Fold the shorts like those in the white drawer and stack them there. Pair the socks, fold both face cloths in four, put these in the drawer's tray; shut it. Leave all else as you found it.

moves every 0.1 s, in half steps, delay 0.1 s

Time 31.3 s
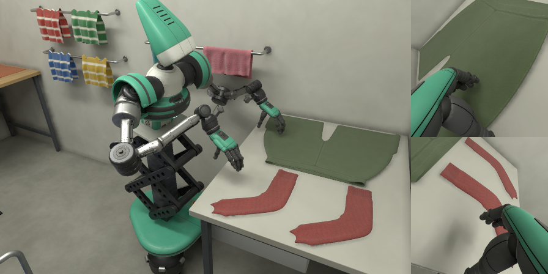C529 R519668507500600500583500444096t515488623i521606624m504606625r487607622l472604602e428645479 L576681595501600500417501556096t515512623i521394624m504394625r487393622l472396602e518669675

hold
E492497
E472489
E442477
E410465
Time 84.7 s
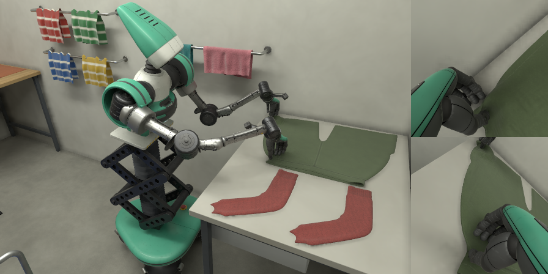C529 R570683541501600502546498589023t515528624i521567626m504567626r488567621l473568609e481645500 L588685637501600501446502416021t514470624i521434625m504434625r487434622l473432610e501678632

Rt502523493i500488497m500493498 L500508498t501500501i500501500m500502500r500501500l500501500
R500508500t503528489i500485495m500492497 Lt502494498i500504499m500502499r500503500l500503500
Rt502516493i500490497r500498500l500498500 Lt503483494i500510497m500506498r500503500
Rt501505499i499494499m500498500r500497500l500498500 Lt501501500i500499500m500501500r500499500l499500500
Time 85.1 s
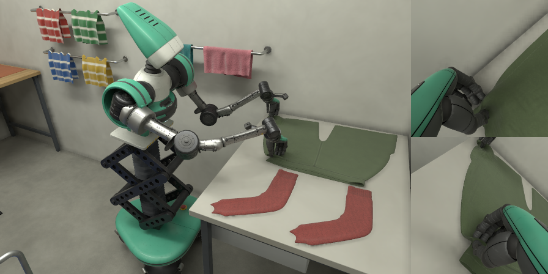C529 R570683541501600502546498589000t516545620i521559624m504560624r488561621l473563609e481645500 L588685636501600501446502416016t514467623i521436625m504436625r487437622l473435610e501678631

R500506500t501499501i499497500m500500501l500498500 Lt501496500i500501500m500501500r500501500l500501500
Rt500497502r500497500l500498500 L500504500t501491497i500504499m500503499r500502500l500502500
Rt500496502i500498500l500497500 Lt501492498i500506499m500503499
Rt500495502i500499500 L502506500t500496499i500503499r500502500l500502500
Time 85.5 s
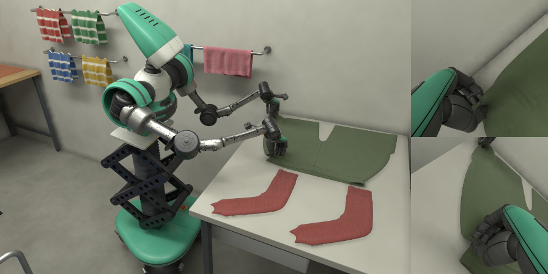C529 R570683541501600502546498589000t515545620i521559625m504559624r488558621l472560609e481645500 L588686636501600501446502416004t516459621i521440624m504439624r487440622l473438610e501678632

Rt500495502m500501501r500499500 L502506501t500501501i500501500m500502500r500502500l500502500
Rt500495502i500501500r500499500 Lt499503501i500499500m500501500
L500508500t500498500i500502500m500502500
Rt500494502m500501501r500502500l500503500 Lt500496499i500503499m500503499
Rt500497501r500501500l500501500 Lt501486494i499509497m500506498
Rt501504499i500497499m500499500r500499500l500499500 Lt503474486i499516494m501510496r500501500l500501500
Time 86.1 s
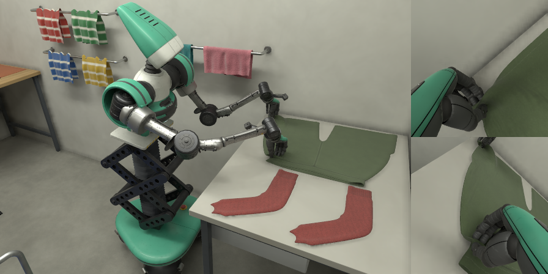C529 R570683541501600502546498589004t515540623i521559625m504559625r488557622l472558609e481645500 L588686636501600502446502416002t516458621i521441624m504440625r487443622l473441610e501678632

Rt502510496i500494498m500497499
Rt502511496i500493498 L502506500t503478488i500515494r500501500
Rt503520491i499488496m501495498 Lt504472483i499519492m500511496r500502500l500502500
R500508498t505531482i499481492m501491496 Lt504470482i499520491
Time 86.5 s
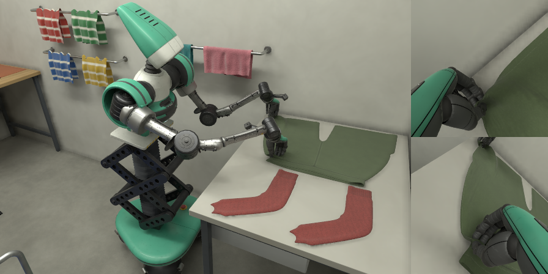C529 R570683541501600502546498589000t515543622i521558624m504558624r488556622l472558609e481645500 L588686636501600502446502416000t516455620i521441624m504442624r487443622l473441610e501678632

Rt505533480i499479491m501491496r500499500 Li500521491m501511495
Ri499478490m500490495l500499500 Lt506469481i502522491m501511495r500501500l500502500
Rt505532480r500498500l500498500 L500508502m501512495r500502500
Rt505532479m500489495r500498500
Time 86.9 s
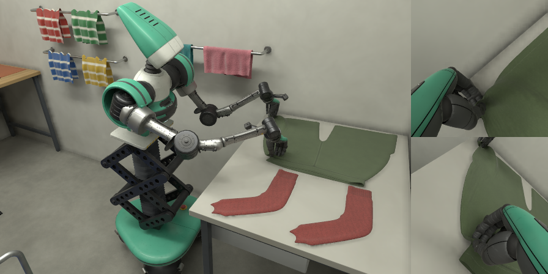C529 R570683541501600502546498589000t516546621i521559625m504557624r488556622l472557609e481645500 L588686636501600502446502416000t515454620i517441624m504443624r487445622l473443610e501678632

Ri498477489r500498500 Lt505468480i502523490
L502508500m501512495r500501500l499501500
Ri498476490l500499500
Li500524489m502512494r500501500
Rt506532479i498476489m502490496r500499500 Lt505468479r500501500l500501500
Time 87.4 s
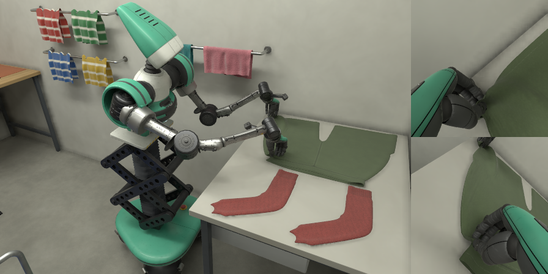C529 R570683541501600502546498589000t515547621i521559625m503556624r488554622l472555609e481645500 L588686637502600502446502416000t517454621i520441625m503445625r487447622l472445610e501678632

Ri499476489r500498500
Rt506533479m501489495l500499500
Li496524489
Ri498475489
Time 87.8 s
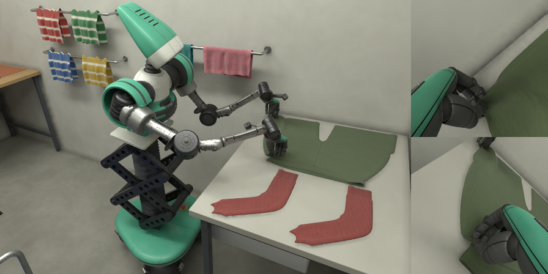C529 R570683541501600502546498589000t515547621i521558625m503556624r487553622l472554609e481645500 L588686637502600502446502416000t519454621i524441625m505446625r487448622l472446610e501678632

hold
Rm502489495
R501506498i499475488 L500502500
R500502498500500500500r500499499 L501492498504500499500
R500494500 L501478498507500496500
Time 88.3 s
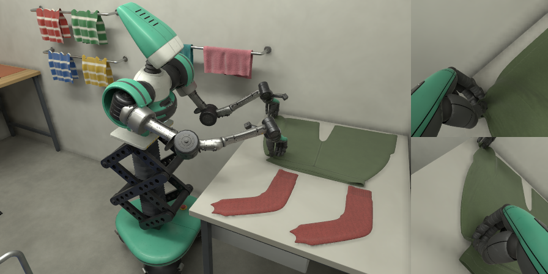C529 R570683541501600502546498589000t515547621i520558626m503555624r487552622l472554609e481645500 L588686636501600502446502416000t518454621i521441625m505446624r487448622l472446610e501678632

R498484499500502500500 L501462496509502494500i498525489
R496474501t506533478r500499500 L499454496509502494500t503468480
R496472501502502500500 L500452498511502493500
R496474501 L500452498511502493500m500510495r500501500l500501500
